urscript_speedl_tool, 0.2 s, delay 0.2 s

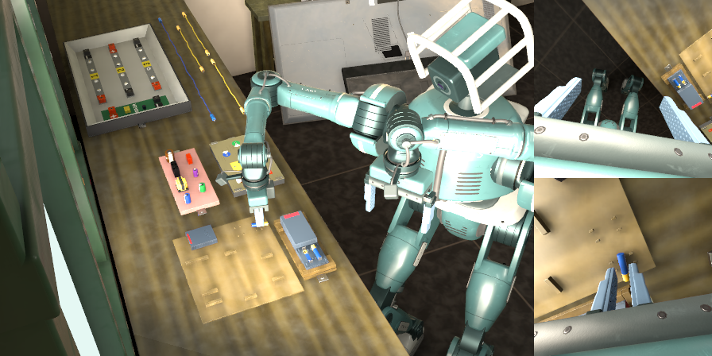R -97 1213 1279, 0 100 0, -11 0 99, 18. L 200 940 983, 0 100 0, -82 0 57, 110. Base. Camera 1241, -4 64 76, 100 6 0

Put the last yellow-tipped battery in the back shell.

speedl(in_tool([-0.002, -0.001, 0.012, 0.00, 0.00, 0.00]), a=5) # right
rq_move(213) # right
speedl(in_tool([0.000, 0.000, 0.000, 0.00, 0.00, 0.00]), a=5) # left
rq_move(0) # left
set_base([0.000, 0.000, 0.00])
